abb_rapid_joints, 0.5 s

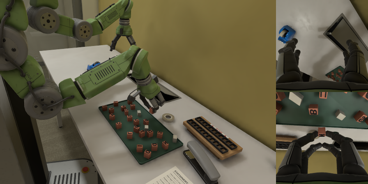R joints -16 -20 28 104 37 -104 -66, 472 -66 68, 41 19 -89, -43 90 0, 16, tips 18 -16 146, 18 16 147, -18 7 143, -18 -7 143. L joints 34 -19 77 58 111 158 -133, 409 421 161, 0 0 -100, 86 -50 0, 126, tips 18 74 147, 18 -74 147, -18 -74 147, -18 74 147. Torso joints 690. Base. Camera 233 -716 504, 21 85 -48, 98 -21 6
T_ROB_R: MoveAbsJ [-15.9,-20.1,28.5,104.3,36.6,-103.5,-66.2], vmax, fine, tool0;
T_ROB_R: g_MoveTo 15.6;
T_ROB_R: Set_thumb [18.4,-15.8,146.4];
T_ROB_R: Set_index [18.4,15.8,146.6];
T_ROB_R: Set_middle [-18.4,7.3,143.4];
T_ROB_R: Set_ring [-18.4,-7.4,143.3];
T_ROB_L: MoveAbsJ [34.3,-18.9,77.2,58.2,111.0,158.3,-133.4], vmax, fine, tool0;
T_ROB_L: g_MoveTo 126.1;
T_ROB_L: Set_thumb [18.4,74.0,146.6];
T_ROB_L: Set_index [18.4,-74.1,146.5];
T_ROB_L: Set_middle [-18.4,-74.1,146.5];
T_ROB_L: Set_ring [-18.4,74.1,146.5];
Set_torso [690.3];
Set_base [0.0,0.0,0.0];

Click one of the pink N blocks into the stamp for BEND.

T_ROB_R: MoveAbsJ [-4.3,-4.3,34.1,86.8,62.4,-129.1,-88.4], vmax, fine, tool0;
T_ROB_R: g_MoveTo 1.1;
T_ROB_R: Set_thumb [18.4,-10.0,143.7];
T_ROB_R: Set_index [18.4,6.2,142.8];
T_ROB_R: Set_middle [-18.4,6.2,142.6];
T_ROB_R: Set_ring [-18.4,-6.3,142.6];
